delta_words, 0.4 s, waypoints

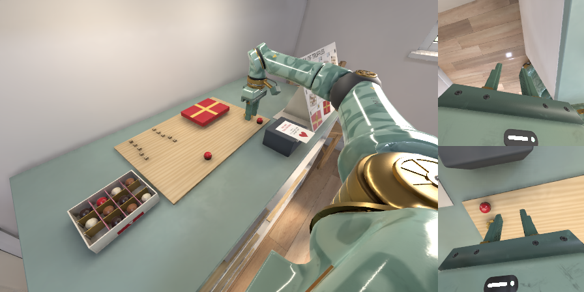R 130 365 599, -2 100 0, -63 -1 -78, 38. L -518 351 -19, 0 100 0, 94 -1 34, 38. Base. Head -46 42. Camera 1239, 0 67 75, 100 0 0

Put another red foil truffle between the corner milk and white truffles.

R right 50 down 14 away 41 tipaway 0 L right 0 E501500
